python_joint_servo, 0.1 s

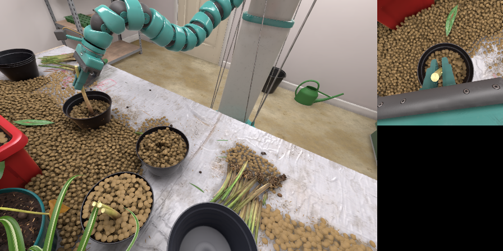R joints 51 19 -16 17 -22 -30 -4, 736 -602 185, 47 -36 -80, -56 -83 4, 9. Torso joints 613. Camera 1115 -118 546, -68 -15 -72, -30 95 9
arm.servo_j([0.888, 0.328, -0.282, 0.304, -0.390, -0.532, -0.071])
arm.gripper.move(0.009)
torso.move(0.613)

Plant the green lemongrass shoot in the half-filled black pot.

arm.servo_j([0.894, 0.336, -0.278, 0.284, -0.377, -0.515, -0.046])
